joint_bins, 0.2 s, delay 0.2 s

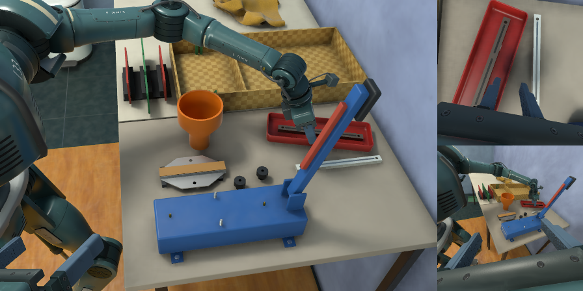R joints 18 60 31 126 -48 88 -46, 301 -243 359, 20 90 -39, 93 -5 38, 110. L joints 81 36 -88 58 -107 63 34, 677 315 60, 41 5 -91, 13 -99 0, 36. Torso joints 431. Base. Camera 517 -490 847, -6 67 -74, 99 13 4

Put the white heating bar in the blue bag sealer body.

128 128 128 128 128 128 128 255 128 116 127 119 125 132 141 83 128 128 128 128
